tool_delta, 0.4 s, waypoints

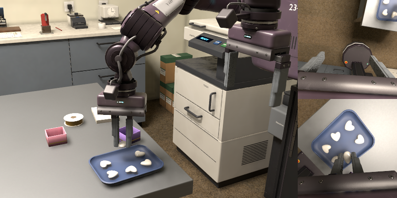R -63 389 696, -1 99 -12, -99 0 11, 19. L 200 216 593, 0 100 0, -48 0 88, 110. Camera 444, 0 37 93, 100 0 0

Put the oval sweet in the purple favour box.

R435505471497492552498 L500501500500500500500
